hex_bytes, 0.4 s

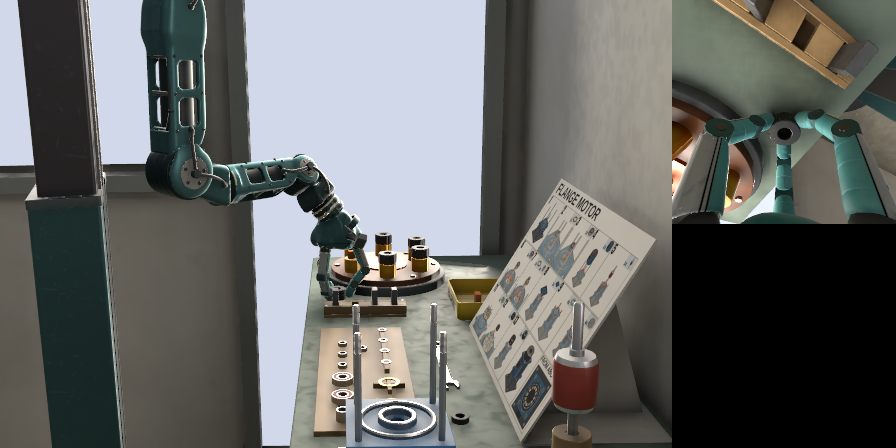R -6 487 1518, 0 100 -1, -100 0 -1, 30, tips 0 -22 151, 21 12 152, -20 12 152. Camera 505, 0 23 97, 100 2 0

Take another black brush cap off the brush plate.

7FC7FC836800800800C238007398478E488986D72188786C
